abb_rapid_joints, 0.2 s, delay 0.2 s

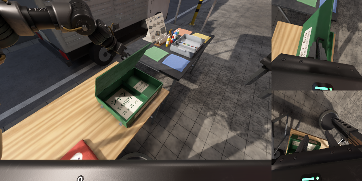R joints 163 61 -146 120 -84 40 -135, 359 -444 1254, -8 15 -99, -100 0 8, 56. L joints 110 23 -108 92 -46 -1 -58, 667 66 1197, 47 -41 -78, -66 -75 1, 8. Torso joints 853. Base. Head 0 52. Camera 125 -1 1542, 62 0 -79, 0 -100 0
T_ROB_R: MoveAbsJ [162.6,61.0,-146.3,119.5,-83.9,39.8,-134.6], vmax, fine, tool0;
T_ROB_R: g_MoveTo 56.2;
T_ROB_L: MoveAbsJ [109.9,23.1,-107.9,92.4,-45.5,-1.4,-57.9], vmax, fine, tool0;
T_ROB_L: g_MoveTo 7.8;
Set_torso [853.4];
Set_base [0.0,0.0,0.0];
Set_head [0.0,52.0];

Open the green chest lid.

T_ROB_R: MoveAbsJ [162.5,60.8,-146.2,119.4,-83.9,39.9,-134.5], vmax, fine, tool0;
T_ROB_L: MoveAbsJ [111.0,24.7,-109.4,86.0,-45.3,4.3,-63.2], vmax, fine, tool0;
T_ROB_L: g_MoveTo 0.4;
Set_torso [852.5];
Set_base [0.1,0.0,0.0];
